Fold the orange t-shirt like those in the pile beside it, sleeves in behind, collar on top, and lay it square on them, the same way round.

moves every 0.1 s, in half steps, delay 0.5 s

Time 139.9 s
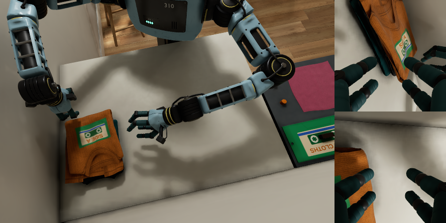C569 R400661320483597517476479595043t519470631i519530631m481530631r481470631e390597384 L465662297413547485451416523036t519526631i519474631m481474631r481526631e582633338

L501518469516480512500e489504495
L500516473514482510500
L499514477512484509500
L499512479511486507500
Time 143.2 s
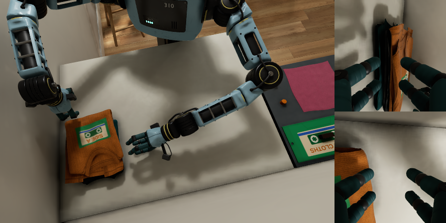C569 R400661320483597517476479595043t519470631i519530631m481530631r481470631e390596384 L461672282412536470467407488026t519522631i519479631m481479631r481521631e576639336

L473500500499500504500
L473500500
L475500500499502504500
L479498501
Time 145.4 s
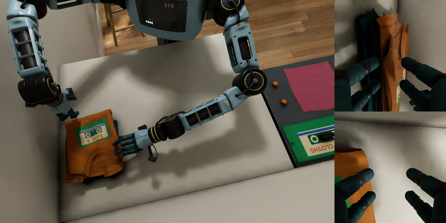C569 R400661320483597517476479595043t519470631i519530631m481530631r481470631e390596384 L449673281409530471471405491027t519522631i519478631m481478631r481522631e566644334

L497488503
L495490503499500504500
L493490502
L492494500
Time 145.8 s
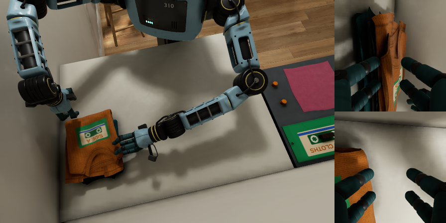C569 R400661320483597517476479595043t519470631i519530631m481530631r481470631e390596384 L449671282409529471473404491027t519522631i519478631m481478631r481522631e566644334

L492496500
L492498500
L492498500
L494498500
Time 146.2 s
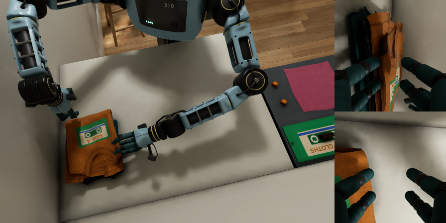C569 R400661320483597517476479595043t519470631i519530631m481530631r481470631e390596384 L449670282408527471474404492027t519522631i519478631m481478631r481522631e566644334

L494498500
hold
hold
hold
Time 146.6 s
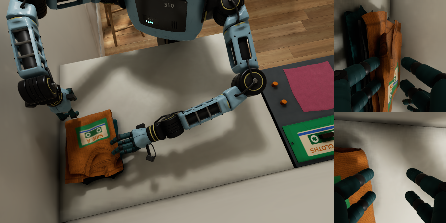C569 R400661320483597517476479595043t519470631i519530631m481530631r481470631e390596384 L447669281408526471475404492027t519522631i519478631m481478631r481522631e565645334

hold
Lt500495500i500505500m500504500r500495500
hold
Lt500495500m500504500r500495500
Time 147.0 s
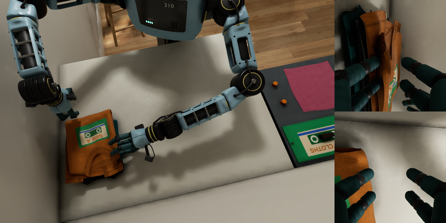C569 R400661320483597517476479595043t519470631i519530631m481530631r481470631e390596384 L446669281408526471475404492027t519522631i519478631m481478631r481522631e564645333

Lt500495500i500504500m500504500r500495500
Lt500495500i500504500m500504500r500495500
Lt500495500i500504500m500504500r500495500
Lt500495500i500504500m500504500r500495500
Lt500495500i500504500m500504500r500495500
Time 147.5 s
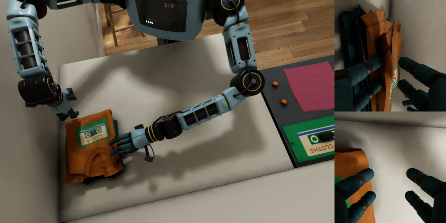C569 R400661320483597517476479595043t519470631i519530631m481530631r481470631e390596384 L446669281408526471475404492020t519518631i519482631m481481631r481518631e564645333

Lt500495500i500504500m500504500r500495500
Lt500495500i500505500m500504500r500495500
Lt500495500i500505500m500504500r500495500
Lt500494500i500506500m500505500r500494500
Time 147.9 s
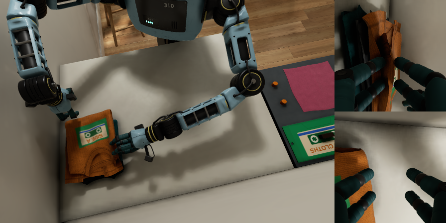C569 R400661320483597517476479595043t519470631i519530631m481530631r481470631e390596384 L446669281408526471475403492009t519512631i519486631m481485631r481513631e564645333

Lt500493499i500507499r500493499
Lt500498499i500503499m500507500r500492499
Lt500496498i500506498m500504499r500495498
Lt500485493i500521490m500518491r500481490
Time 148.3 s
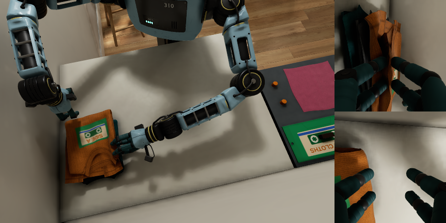C569 R400661320483597517476479595043t519470631i519530631m481530631r481470631e390596384 L446669281408526471475403492003t519508631i519489631m481489631r481508631e564645333

Lt500475485i500536478m500534478r500466476
Lt500466476i500546462m500544463r500456460
Lt500467476
hold
L501500504
L501502504
hold
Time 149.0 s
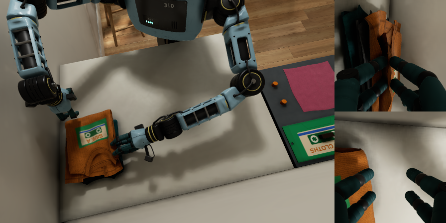C569 R400661320483597517476479595043t519470631i519530631m481530631r481470631e390596384 L446669281408526471475404492000t519505632i519489633m481490632r481506633e564645333

L500502502
hold
L500502502
hold
L501500502
L501500502
hold
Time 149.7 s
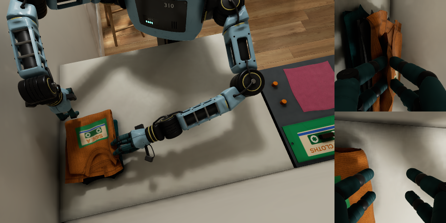C569 R400661320483597517476479595043t519470631i519530631m481530631r481470631e390596384 L446670281408526471475404492000t519505632i519489633m481490632r481506633e564645333

hold
hold
hold
L501496504
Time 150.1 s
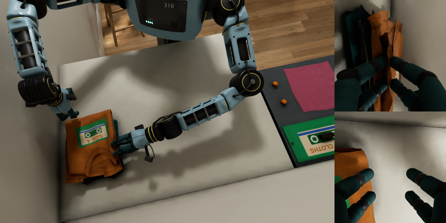C569 R400661320483597517476479595043t519470631i519530631m481530631r481470631e390596384 L446670281408526471475404492000t519505632i519489633m481490632r481506633e563646334

L501494502
L503490503
L504488501
L504488501
L504488499498502501500
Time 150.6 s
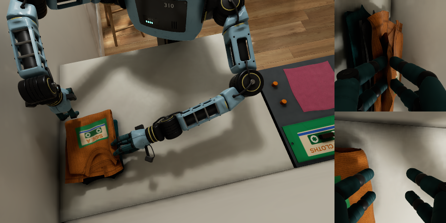C569 R400661320483597517476479595043t519470631i519530631m481530631r481470631e390596384 L446670281408526471475404492000t519505632i519489633m481490632r481506633e563646334

L504490499
L505490497500502502500
L503492495500504500500
L504492493
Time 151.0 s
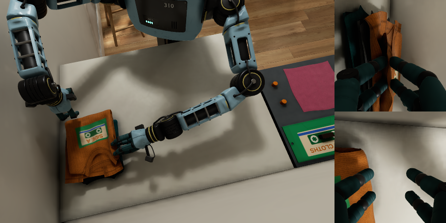C569 R400661320483597517476479595043t519470631i519530631m481530631r481470631e390596384 L446669281408526471475404492000t519505632i519489633m481490632r481506633e564645333

L502494490500504500500
L504494491500504500500
L502496490500504500500
L504496491500504500500
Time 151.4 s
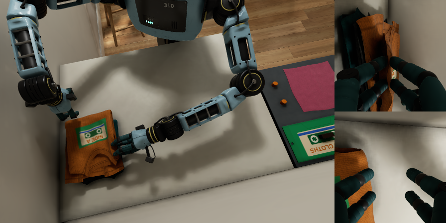C569 R400661320483597517476479595043t519470631i519530631m481530631r481470631e390596384 L447668280408526472476403493000t519505632i519489633m481490632r481506633e564646334

L503496488500504500500
L505498489500504500500
L503500488500504500500
L502500490
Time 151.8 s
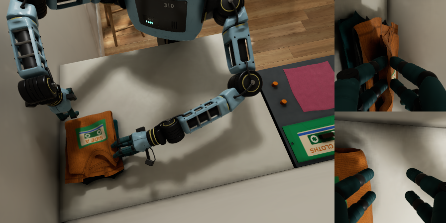C569 R400661320483597517476479595043t519470631i519530631m481530631r481470631e390596384 L447667279407526474475403493000t519505632i519489633m481490632r481506633e563648334

L502500490500504502500
L502500490
L504502493
L501502494498502500500
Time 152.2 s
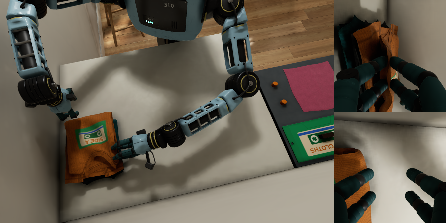C569 R400661320483597517476479595043t519470631i519530631m481530631r481470631e390596384 L448667276406526477475403493000t519505632i519489633m481490632r481506633e562649335

hold
hold
L502498500500500500500
hold
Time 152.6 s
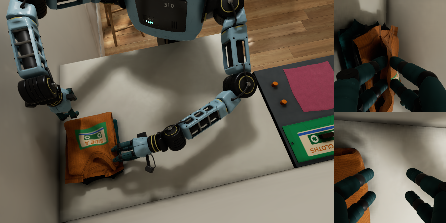C569 R400661320483597517476479595043t519470631i519530631m481530631r481470631e390596384 L448667275406525478475403494000t519505632i519489633m481490632r481506633e560651335

hold
hold
hold
L502498500
hold
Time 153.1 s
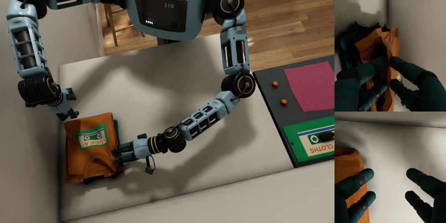C569 R400661320483597517476479595043t519470631i519530631m481530631r481470631e390596384 L448668274406526479475403494000t519505632i519489633m481490632r481506633e559652335

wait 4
R501500502498500500500t500512500i500488500m500488500r500512500
Rt500508498i500488497m500488497r500512497
R501502502494500499500t500504500i500496500m500496500r500503500 L501500502
R501504502494500499500t500504500i500496500m500496500r500504500
R501506502492500498500t500509498i500488497m500488497r500512497 L503502503
R500508502490500498500t500520491i500470486m500470486r500530486 L503502503
R500510500488500497500t500503499i500495499m500495499r500504499 L503502503
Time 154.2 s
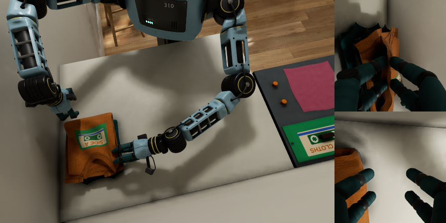C569 R400661320483597517476479595038t519473631i519528631m481528631r481472631e390596384 L448667274406526479475403494000t519505632i519489633m481490632r481506633e559651335

R502510500486500497500t500494503i500509504m500509504r500491504 L501502502
R502510500486500497500 L501502502
R502510499486500497500 L501504502
R500510498486500497500
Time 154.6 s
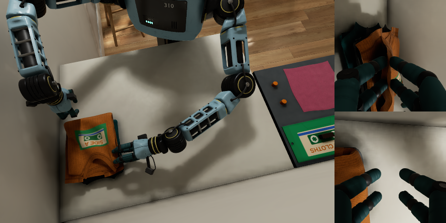C569 R400661320484598514476482595020t519482630i519518630m481518630r481482630e388596385 L448668274406526479475403494000t519505632i519489633m481490632r481506633e559652335

R503512495484500496500 L503502503
R504512493484500496500 L503502503
R505512489484500496500
R504512483484500496500 L502502500
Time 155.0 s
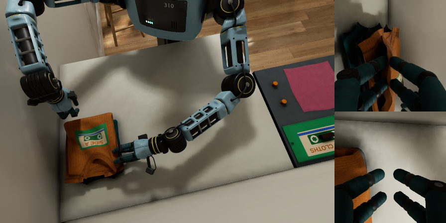C569 R400663319486599508476489596014t519484630i519514630m481515630r481485630e386597388 L448668274406526479475403494000t519505632i519489633m481490632r481506633e559652335

R505512479484500496500
R505510479484500496500
R505506479484500496500
R505502479486500497500
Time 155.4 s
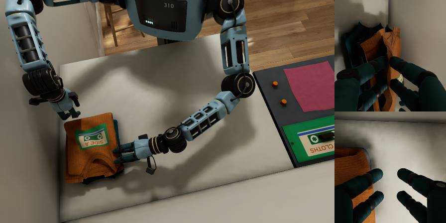C569 R400665318488599500476497597019t519483631i519517631m481518631r481482631e384598390 L449669274406526479475403494000t519505632i519489633m481490632r481506633e559652336

R506500477488500499500
R508498475488500497500
R508498475490500498500 L501498502
R508498475490500498500
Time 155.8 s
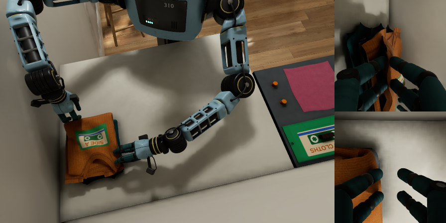C569 R401667315490599492476505597019t519483631i519517631m481518631r481482631e383599391 L449670274406526479475403494000t519505632i519489633m481490632r481506633e559653336

R506498475490500498500
R507498473490500498500
R507498473490500498500
R509498471490500500500
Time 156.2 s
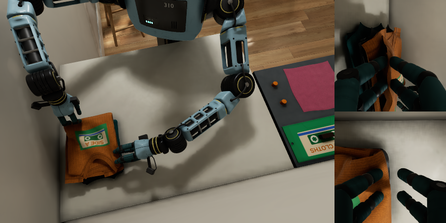C569 R401668311491599486476512596019t519483631i519517631m481518631r481482631e382600391 L449670274406526479475403494000t519505632i519489633m481490632r481506633e559653336

R507496471490500500500
R507496471492500498500
R507496473492500498500
R509498473490500498500
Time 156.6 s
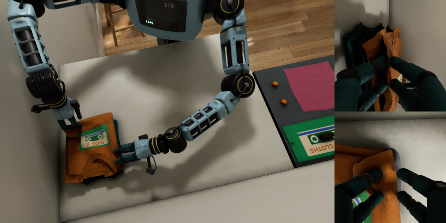C569 R402668306493598480476518596019t519483631i519517631m481518631r481482631e383600389 L449670274406526479475403494000t519505632i519489633m481490632r481506633e559653336

R509498473490500498500
R507498473490500498500
R507498473490500498500
R507498473492500498500
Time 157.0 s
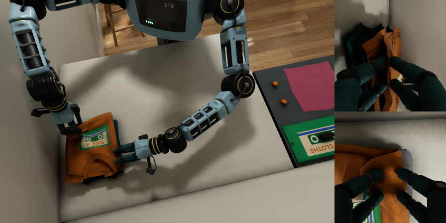C569 R404667301493597476476522595019t519483631i519517631m481518631r481482631e385601387 L449670274406526479475403494000t519505632i519489633m481490632r481506633e559653336

R507498473492500498500
R509498473492500498500
R508498475490500498500
R508498475490500500500
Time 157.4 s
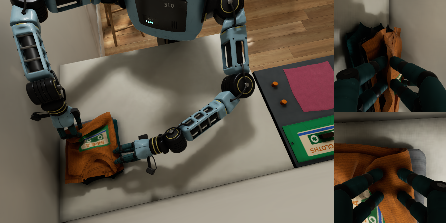C569 R405667296495596471477527593019t519483631i519517631m481518631r481482631e386602385 L449669274406526479475403494000t519505632i519489633m481490632r481506633e559653336

R506498475490500500500
R506498475492500498500
R507498473492500498500
R507498473492500498500
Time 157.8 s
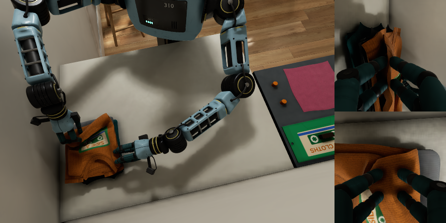C569 R406667292496594467477531592019t519483631i519517631m481518631r481482631e387603383 L449670274406526479475403494000t519505632i519489633m481490632r481506633e559653336

R506500475492500498500
R506498475490500498500
R506498475490500498500
R506498477492500500500
